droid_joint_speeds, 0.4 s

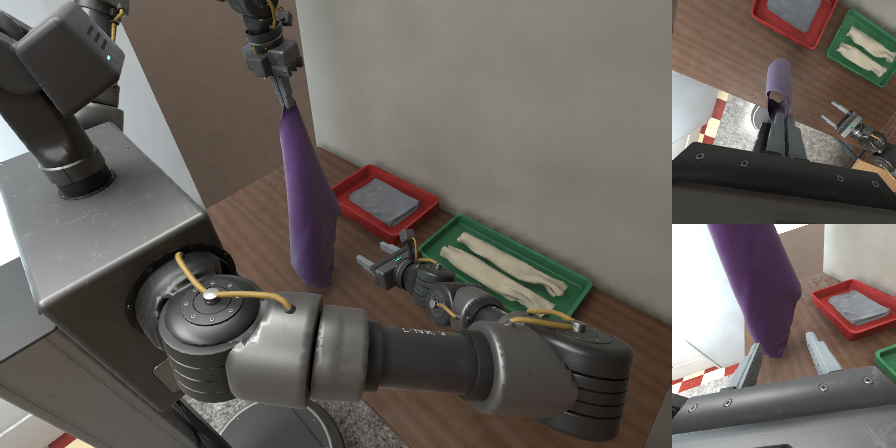R joints 78 49 -121 112 7 11 -118, 468 -103 1103, 15 92 -36, 99 -17 0, 60. L joints 146 17 -112 110 -69 41 13, 453 127 1432, 14 0 -99, 21 -98 3, 2. Torso joints 936. Base. Camera 54 -508 1755, 45 58 -68, 73 -67 -9

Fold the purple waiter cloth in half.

[-0.04, 0.01, 0.00, -0.01, 0.03, 0.10, -0.07, 0.45, -0.04, 0.00, 0.07, -0.02, -0.09, 0.05, 0.61, 1.00, 0.000, 0.000, 0.000, 0.000]
